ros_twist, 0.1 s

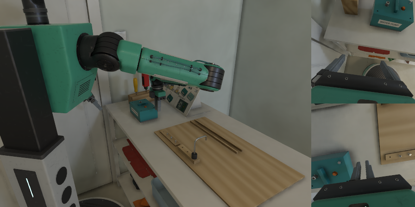R 432 -353 102, -1 0 -100, -78 -63 0, 15. L 449 35 96, 33 -41 -85, -78 -62 0, 110. Base. Camera -644 -571 610, 90 19 -40, 20 -98 -3

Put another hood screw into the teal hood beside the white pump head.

right_twist: {linear: {x: -0.238, y: -0.127, z: -0.059}, angular: {x: 0.00, y: 0.00, z: 0.00}}
right_gripper: {position: 0.019}
left_twist: {linear: {x: 0.000, y: 0.000, z: 0.000}, angular: {x: 0.00, y: 0.00, z: 0.00}}
left_gripper: {position: 0.110}
cmd_vel: {linear: {x: 0.000, y: 0.000}, angular: {z: 0.00}}
